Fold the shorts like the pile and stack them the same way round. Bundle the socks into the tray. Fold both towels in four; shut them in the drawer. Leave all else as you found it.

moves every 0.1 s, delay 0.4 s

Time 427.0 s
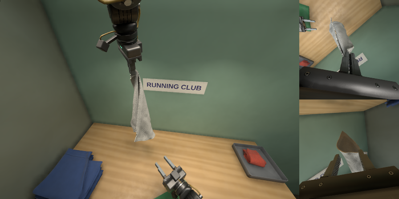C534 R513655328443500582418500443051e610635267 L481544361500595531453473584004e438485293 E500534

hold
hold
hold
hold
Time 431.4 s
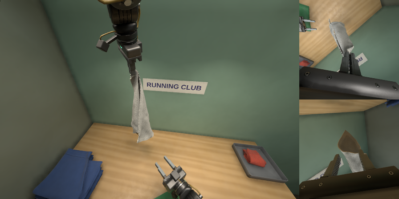C534 R513655328443500582418500443051e610635267 L481544361500595531453473584004e438485293 E500534

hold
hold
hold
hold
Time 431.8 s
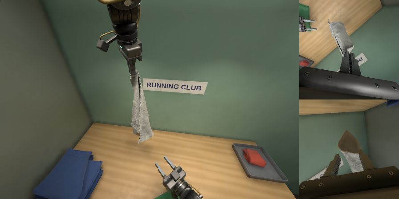C534 R513655328443500582418500443051e610635267 L481544361500595531453473584004e438485293 E500534

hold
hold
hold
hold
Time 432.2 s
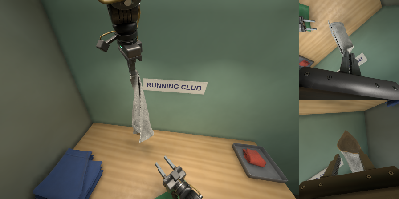C534 R513655328443500582418500443051e610635267 L481544361500595531453473584004e438485293 E500534

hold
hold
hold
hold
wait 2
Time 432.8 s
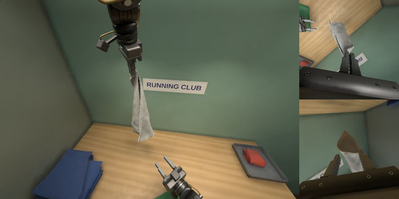C534 R513655328443500582418500443051e610635267 L481544361500595531453473584004e438485293 E500534

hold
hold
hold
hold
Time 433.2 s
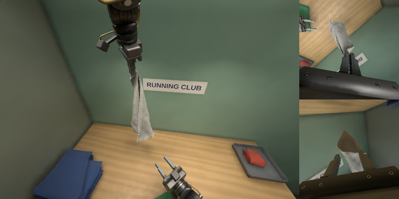C534 R513655328443500582418500443051e610635267 L481544361500595531453473584004e438485293 E500534

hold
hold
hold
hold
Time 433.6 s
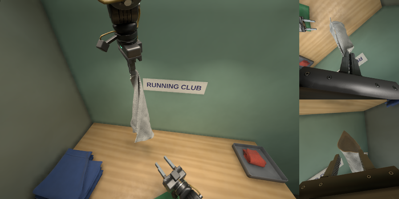C534 R513655328443500582418500443051e610635267 L481544361500595531453473584004e438485293 E500534

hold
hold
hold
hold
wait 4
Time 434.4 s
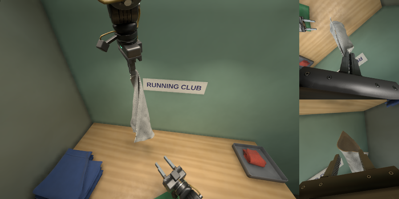C534 R513655328443500582418500443051e610635267 L481544361500595531453473584004e438485293 E500534

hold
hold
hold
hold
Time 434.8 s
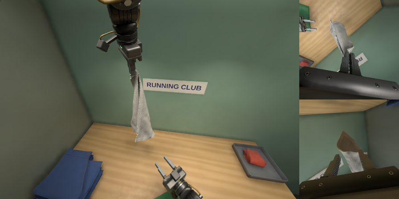C534 R513655328443500582418500443051e610635267 L481544361500595531453473584004e438485293 E500534

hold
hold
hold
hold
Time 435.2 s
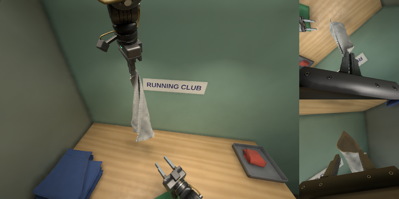C534 R513655328443500582418500443051e610635267 L481544361500595531453473584004e438485293 E500534

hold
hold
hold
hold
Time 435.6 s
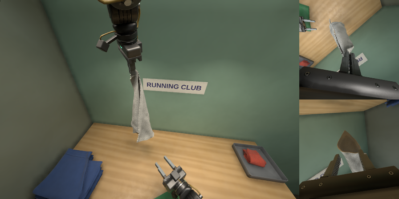C534 R513655328443500582418500443051e610635267 L481544361500595531453473584004e438485293 E500534

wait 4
R499499500500501500500 L500501500500498499500
R499497500500502500500 L500500500500495498500e501498498
R497494500500503500500 L500500500500492497500
R497492500500504500500 L500500499500490497500
R496491500500504500500 L500501499500489497500e501499499
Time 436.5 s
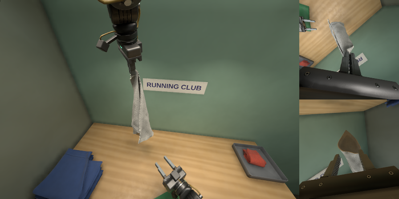C534 R513655328443500582418500443051e610635267 L481544361500595531453473584004e438485293 E500534

R496491500500504500503 L500501500500489496500e501497496
R495491500500504500500 L500501500500489496500
R496491500500504500500 L499501499500489496500
R496490500500504500500 L500501499500488496500
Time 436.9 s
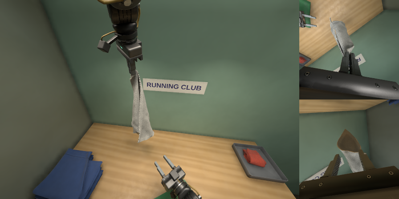C534 R512652328447500584415500447051e607637266 L481544361500595531442475578004e438485293 E500534

R496491500500505500500 L499501500500488496500
R495492500500504500500 L500501500500489497500
R496491501500504500500 L500500500500489497500e501499498
R496490501500504500500 L500500500500489497500
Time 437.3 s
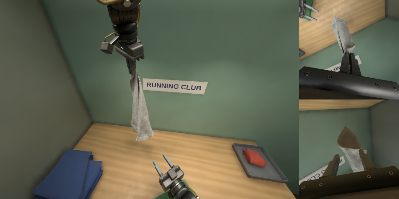C534 R510648328451500587413500451054e604639265 L481544361501595531430479568004e438485293 E500534

R496490500500505500503 L500500500500488496500
R495491499500504500500 L500501499500489496500
R495492500500504500500 L499501500500489496500e499499499
R495491500500504500500e484509489 L499501500500489496500
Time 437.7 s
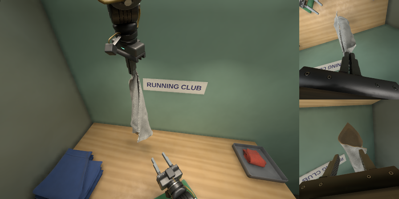C535 R509644328456500590410500456054e599642264 L481544361500595531419482555004e438485293 E500534

R496491500500505500500e483510485 L500501500500488496500
R496491499500505501500e482510485 L501501499500488496500
R496490500500504501500e482509487 L500500499500489497500
R496491500500504500500e482508487 L500501500500489497500
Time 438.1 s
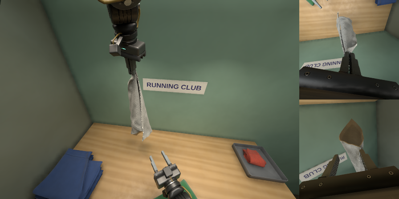C534 R507640328462500592408500462057e593645261 L480544361500595531410487542004e438485293 E500534

R496491500500504500503e482507487 L500501500500489496500e500499499
R496492500500504500500e481507487 L500501500500489496500
R496492500500504500500e481507487 L499500499500489497500
R496493499500503500500e482505488 L500500499501491497500
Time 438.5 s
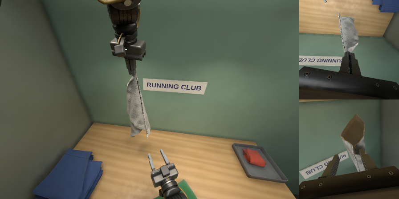C534 R505636328467500595405500467057e585649256 L480544361500595531404492527004e438485294 E500534

R498494500500503500500e486504490 L501501500501493498500
Re492502493 L500501500
hold
R500501500
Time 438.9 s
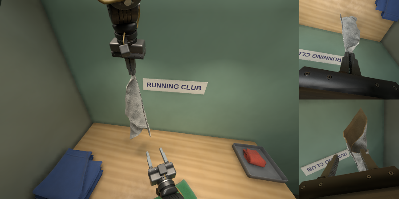C534 R503632328473500596404500473060e578651250 L481544361500595531401496511004e438485294 E500534

hold
hold
hold
hold
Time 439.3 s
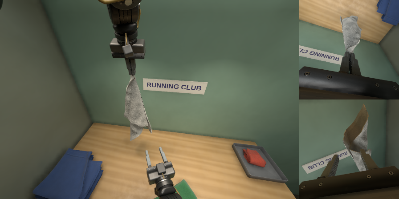C534 R503631328475500597403500475060e576652249 L481544361500595531400498507004e438485294 E500534

hold
hold
hold
hold
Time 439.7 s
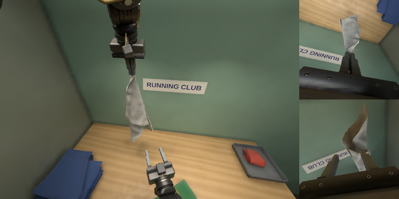C534 R503631328475500597403500475060e576652249 L481544361500595531400498507004e438485294 E500534

hold
hold
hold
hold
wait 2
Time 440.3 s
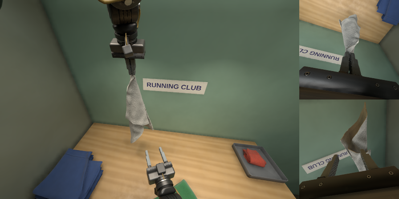C534 R503631328475500597403500475060e576652249 L481544361500595531400498507004e438485294 E500534

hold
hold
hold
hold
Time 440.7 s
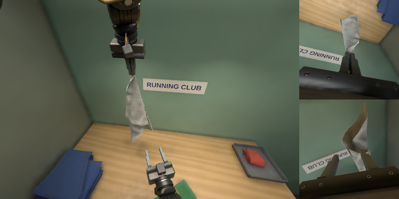C534 R503631328475500597403500475060e576652249 L481544361500595531400498507004e438485294 E500534

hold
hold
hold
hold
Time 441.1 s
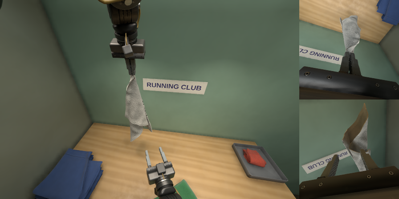C534 R503631328475500597403500475060e576652249 L481544361500595531400498507004e438485294 E500534

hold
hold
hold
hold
